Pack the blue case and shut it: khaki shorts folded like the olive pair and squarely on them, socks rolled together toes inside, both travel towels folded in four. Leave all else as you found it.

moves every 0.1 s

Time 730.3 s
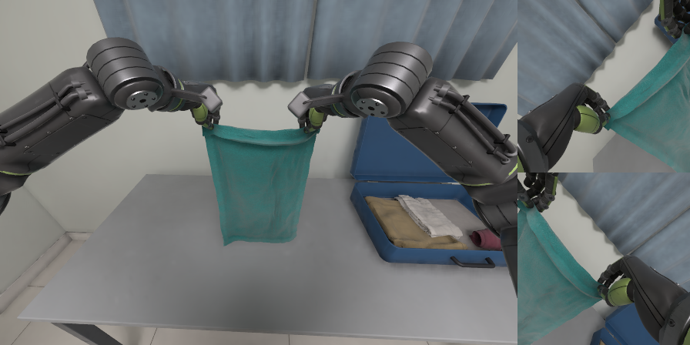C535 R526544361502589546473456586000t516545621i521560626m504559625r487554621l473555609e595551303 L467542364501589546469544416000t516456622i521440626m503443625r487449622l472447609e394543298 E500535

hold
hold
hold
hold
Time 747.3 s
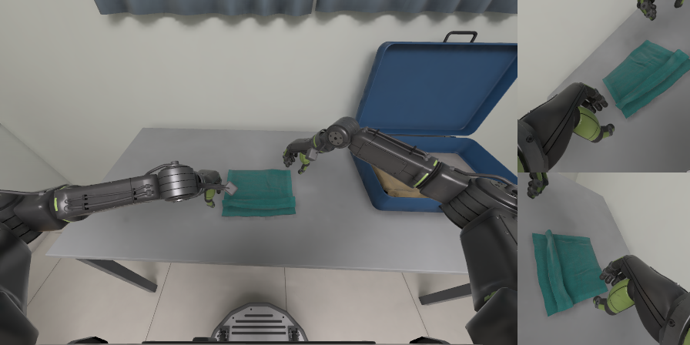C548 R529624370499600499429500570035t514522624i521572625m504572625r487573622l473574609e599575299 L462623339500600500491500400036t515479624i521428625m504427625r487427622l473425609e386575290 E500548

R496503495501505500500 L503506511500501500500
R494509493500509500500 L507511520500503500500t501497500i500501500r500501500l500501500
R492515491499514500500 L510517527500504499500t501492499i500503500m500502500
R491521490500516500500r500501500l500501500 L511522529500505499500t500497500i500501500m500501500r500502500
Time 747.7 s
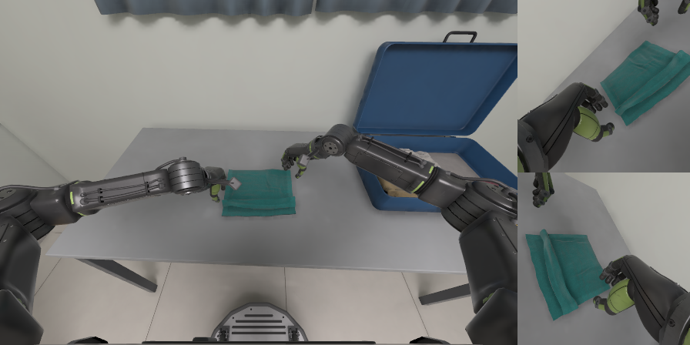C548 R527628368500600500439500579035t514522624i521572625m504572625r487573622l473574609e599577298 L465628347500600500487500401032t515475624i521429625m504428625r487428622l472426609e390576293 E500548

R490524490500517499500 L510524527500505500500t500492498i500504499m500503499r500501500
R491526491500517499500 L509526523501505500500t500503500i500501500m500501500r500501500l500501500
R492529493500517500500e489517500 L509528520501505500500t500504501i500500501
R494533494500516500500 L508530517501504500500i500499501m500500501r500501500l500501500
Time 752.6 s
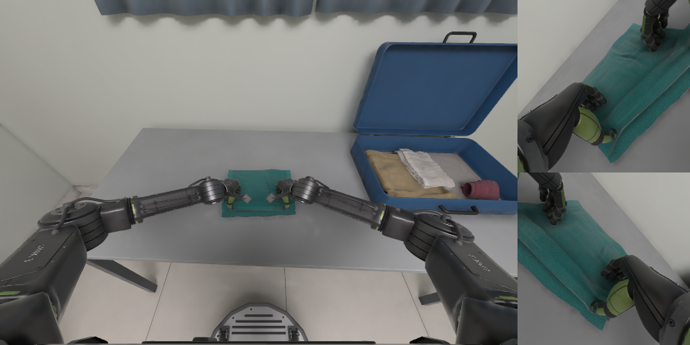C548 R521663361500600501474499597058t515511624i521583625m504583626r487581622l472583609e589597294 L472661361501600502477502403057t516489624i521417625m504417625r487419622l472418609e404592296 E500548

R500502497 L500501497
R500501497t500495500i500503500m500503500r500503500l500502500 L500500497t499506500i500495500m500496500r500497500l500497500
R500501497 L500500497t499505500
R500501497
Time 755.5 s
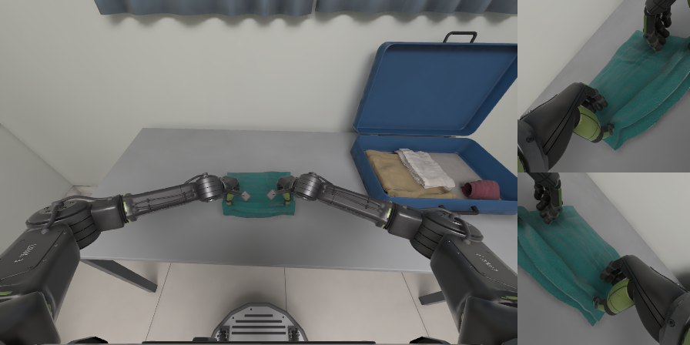C548 R522656360500600500474500597040t515519624i521574625m504574625r487574622l472577610e592595294 L471654359501600502477502403037t515479624i521427625m504427625r487426622l473424610e400589296 E500548

R503478499500495500500i500501500 L498478492500499500500
R504481501500490500500 L499481491500498500500t500502500
R505483505500486500500 L500484489500497500500
R505484507500484500500 L501485487499496500500
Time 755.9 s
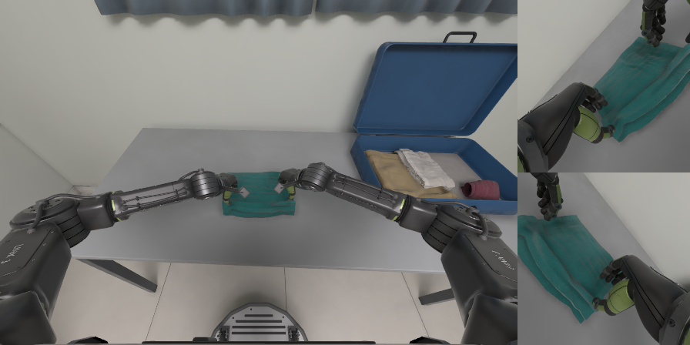C548 R523648361500600500462500592042t515519624i521575625m504575625r487576622l472578610e596589295 L471646355501600502480502402041t515481624i521425625m504425625r487424622l472423610e397586295 E500548

R505483510500483500500 L501485485499496500500e497494501
R505483512500483500500 L501485482499496500500
R506483514500483500500 L501486480500496500500
R507483517500483500500 L501485478500496500500
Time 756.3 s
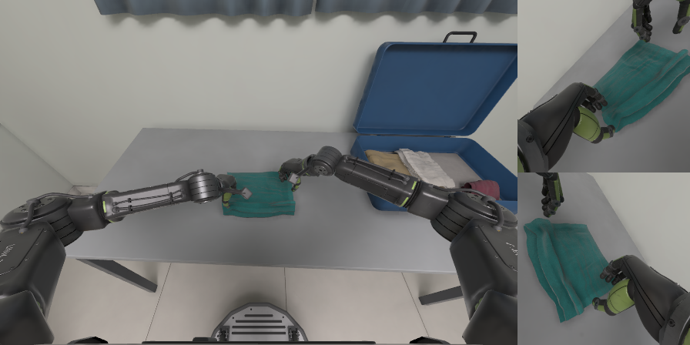C548 R526641367501600500440500580042t515519624i521575625m504575625r487576622l472578610e597582297 L471640348501600501486501401041t515481624i521424625m504425625r487424622l472422610e396585294 E500548

R508483518500483500500 L502486477499497501500
R507485516500485500500 L502487479499497501500
R504488512500489500500e493491509 L502490484499498500500
R502492507500493500500 L501494490
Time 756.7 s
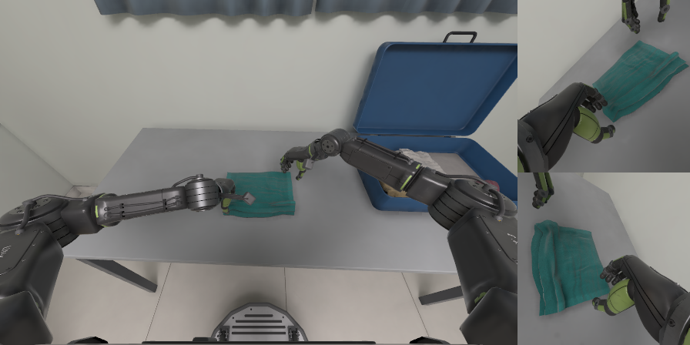C548 R529635374500600499424501565042t515519624i521575625m504575625r487576622l472578610e595578301 L472634340500600500490500400041t515481624i521424625m504425625r487424622l472422610e395584294 E500548

R501496502
hold
hold
hold
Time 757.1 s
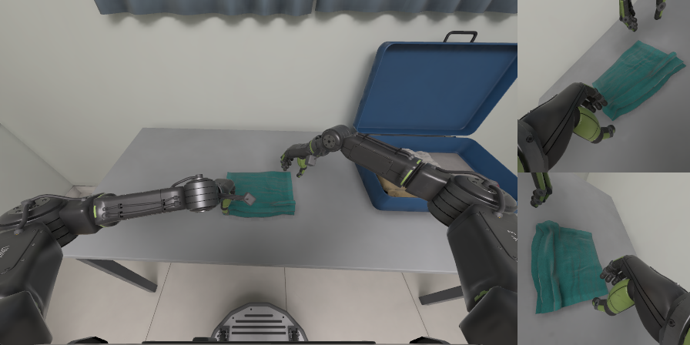C548 R529634375501600499423501563042t515519624i521575625m504575625r487576622l472578610e594577302 L472634339500600500490500400041t515481624i521424625m504425625r487424622l472422610e395584294 E500548

B505500500
B516499501
L500500500500499500500 B529497501
B537496501
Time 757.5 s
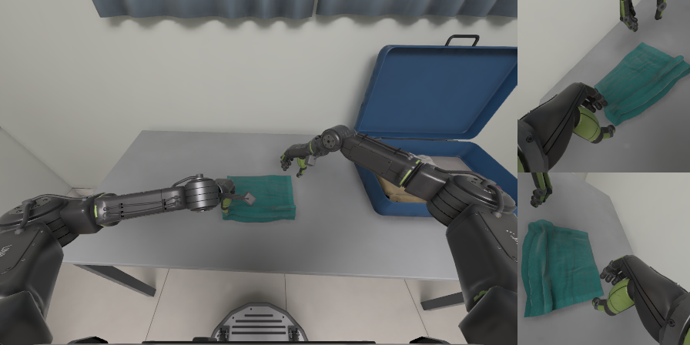C547 R529633376501600500423501563042t515519624i521575625m504575625r487576622l472578610e594577302 L472633340500600501491501400042t515481624i521424625m504425625r487424622l472422610e395585294 E500548

B539496501
B532497501
B520498501
hold
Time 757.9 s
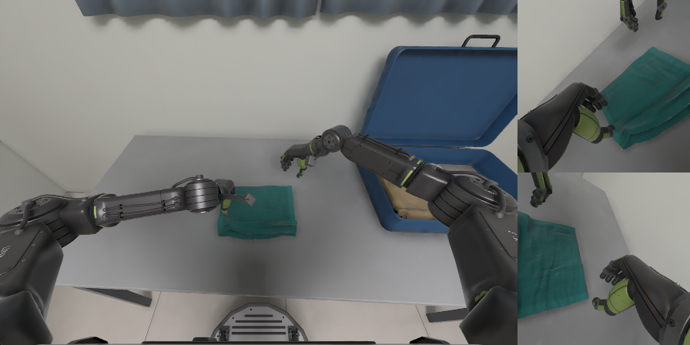C548 R529635373500600499423501563042t515519624i521575625m504575625r487576622l472578610e594577298 L472634337500600499491499400042t515481624i521424625m504425625r487424622l472422610e395584290 E500548

hold
R500496495501500500500
hold
hold
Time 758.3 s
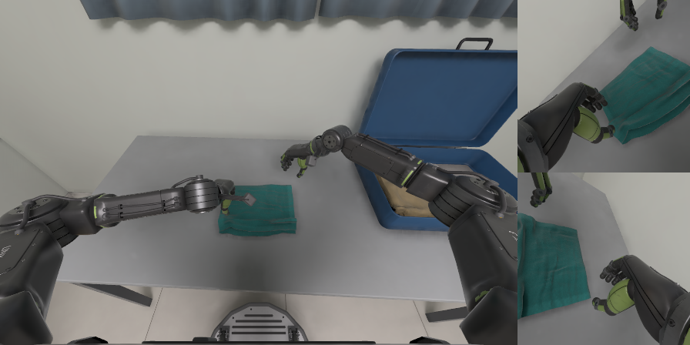C548 R529634375500600500423500563042t515519624i521575625m504575625r487576622l472578610e595577303 L472634339500600500491500400042t515481624i521424625m504425625r487424622l472422610e395585295 E500548

hold
hold
hold
hold
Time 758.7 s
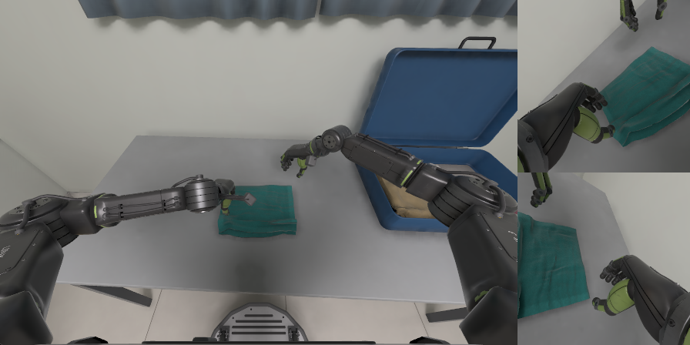C548 R529634374500600499423501563042t515519624i521575625m504575625r487576622l472578610e595577301 L472634339500600500491500400042t515481624i521424625m504425625r487424622l472422610e395584294 E500548

hold
R500501499 L500501500
R500507500e498508501 L500507500e501507500
R500515500e498516501 L500514499e500515500
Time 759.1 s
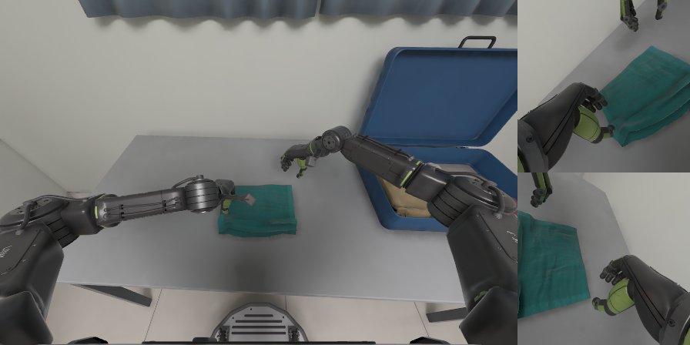C548 R529635375500600500423501563042t515519624i521575625m504575625r487576622l472578610e594577302 L472634339500600500491500400042t515481624i521424625m504425625r487424622l472422610e395585294 E500548

R499521498e498522501 L500521498e500521500
R499523498e498523501 L500524499e501523500
R500522499e498522501 L500523499e501523500
R500519500e499521501 L500519499e500521500
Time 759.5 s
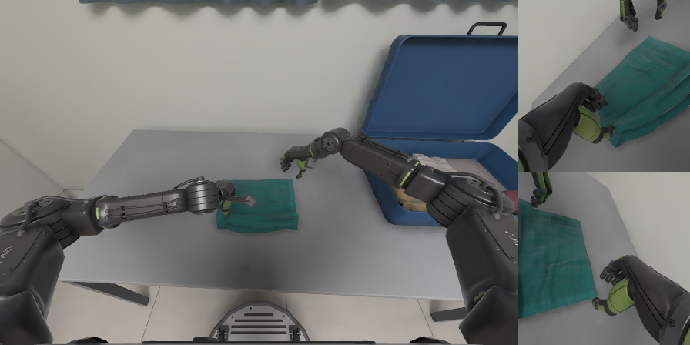C548 R529636375500600499423501563042t515519624i521575625m504575625r487576622l472578610e594578302 L472636339500600500491500400042t515481624i521424625m504425625r487424622l472422610e395585294 E500548

R500511500e500517501 L500512500e500517502
R500504499
hold
hold
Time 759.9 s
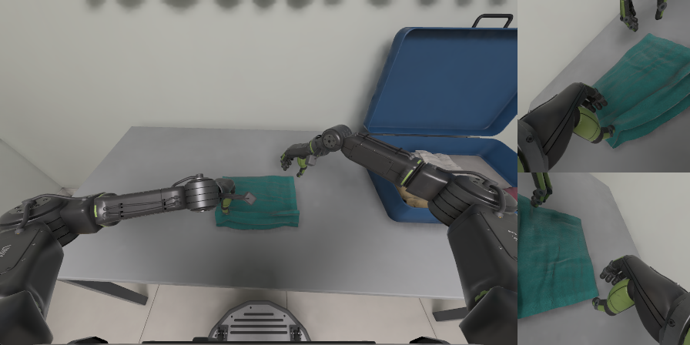C548 R529634375500600500423501563042t515519624i521575625m504575625r487576622l472578610e594577302 L472633339500600500491500400042t515481624i521424625m504425625r487424622l472422610e395584294 E500548

hold
hold
R493499500500497500500 L504500497i500501500
R485499501500494500500 L510501496500501500500t500499500i500500501r500501500l500501500
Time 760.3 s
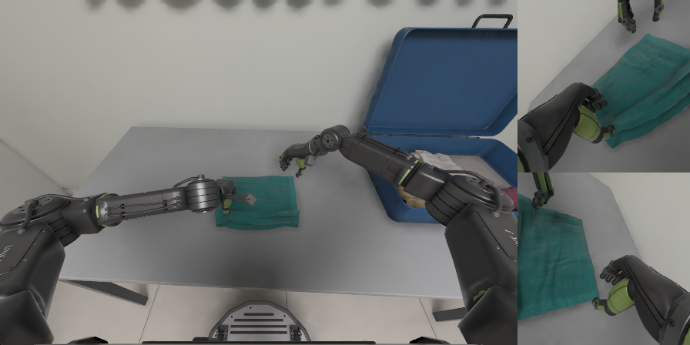C548 R527634375500600499421501561042t515519624i521575625m504575625r487576622l472578610e594577302 L473634339500600500491500400041t515481624i521425625m504425625r487424622l472423610e395585294 E500548

R476499502500490500500 L517503494500503500500t500494500i500502500m500501500
R471499503500487500500 L521505493500503500500t500499500i500501500m500499500
R468499503501486500500 L523505493500503500500t500495499i500504499m500502500r500501500
R467499502501486500500 L524504492500503500500t500501500i500501500m500500501r500502500l500501500
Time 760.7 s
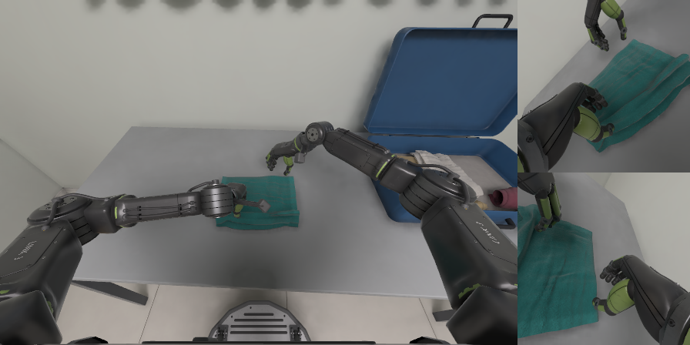C548 R516634376501600499412501547042t515519624i521575625m504575625r487576622l472578610e583578308 L481636337500600500487500401037t515478624i521427625m504425625r487425622l472423610e402588297 E500548

R467500501500486500500 L525504491500503500500t500496500i500502500m500501500
R467500501500485501500 L525505492501503500500t500502501i500499500l500502500
R468502500501486501500 L525505492501503500500t500497500i500502500m500502500e521505508
R470505499501487500500 L524504492500503500500t500501500i500501500m499500500r500501500
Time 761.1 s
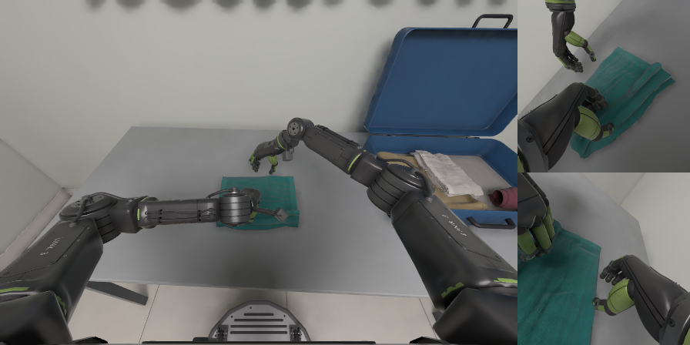C548 R501636377500600500403500525042t515519624i521575625m504575625r487576622l472578610e569579312 L493639333500600500482500402033t515476624i521428625m504427625r487427622l472425610e411591301 E500548

R478508499501490500500 L518502495500502500500t500501500m500502500
R485509499500493500500 L511502496500502500500
R493506499 L505501497
Lt500501500
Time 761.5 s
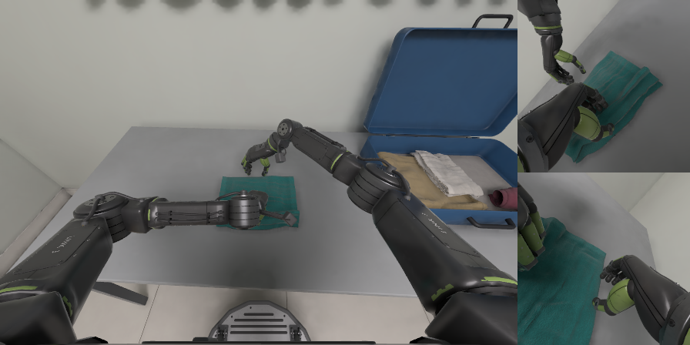C548 R495639377500600499401500516042t515519624i521575625m504575625r487576622l472578610e558580313 L498640332500600500480500402034t515478624i521429625m504428625r487428622l472425610e416593302 E500548

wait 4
R501499499
hold
hold
hold
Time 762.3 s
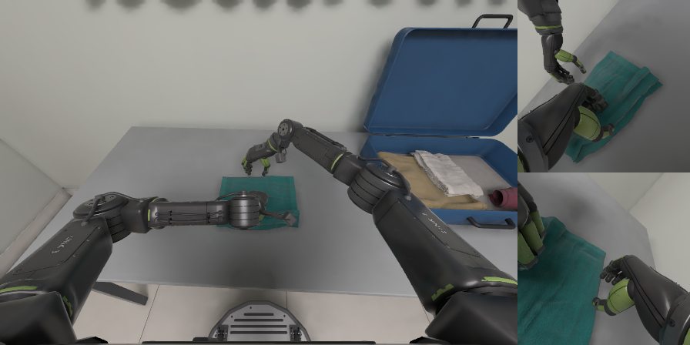C548 R495639377500600499401500517042t515519624i521575625m504575625r487576622l472578610e559580313 L497640332500600500480500402034t515478624i521429625m504428625r487428622l472425610e416593302 E500548

L501503500
L501508501
L501510501
L500509500
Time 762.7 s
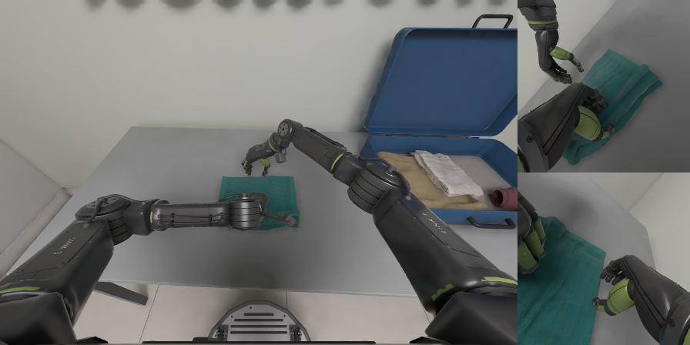C548 R495639377500600499401500517042t515519624i521575625m504575625r487576622l472578610e559580313 L498643332500600500480500402034t515478624i521429625m504428625r487428622l472425610e416594301 E500548

L500506500
hold
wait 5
L501498500
hold
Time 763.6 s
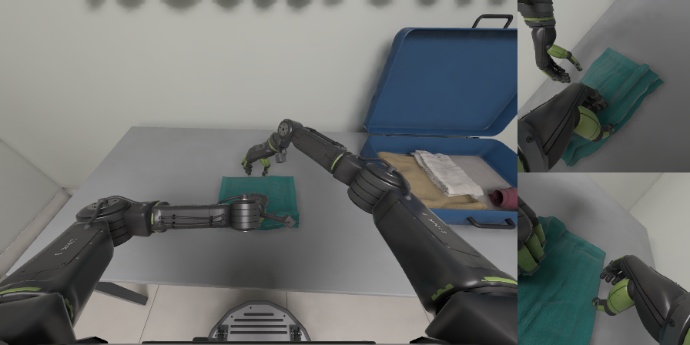C548 R495639377500600499401500517042t515519624i521575625m504575625r487576622l472578610e559580313 L498644333500600500480500402034t515478624i521429625m504428625r487428622l472425610e416595301 E500548

hold
hold
L500500499
L500501499
L500502499
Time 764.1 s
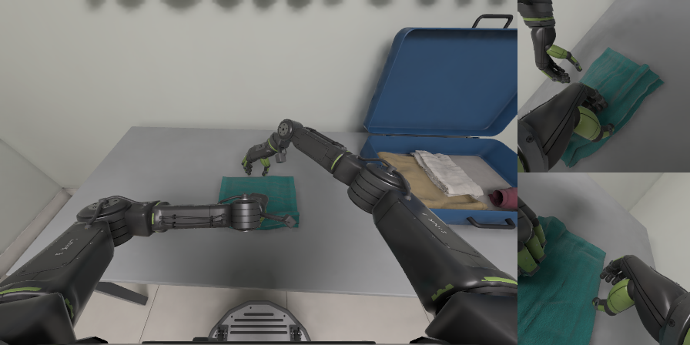C548 R495639377500600499401500517042t515519624i521575625m504575625r487576622l472578610e559580313 L498645333500600500480500402034t515478624i521429625m504428625r487428622l472425610e416595301 E500548

L500503499
L500503499
L500502499i500499500
L500502498
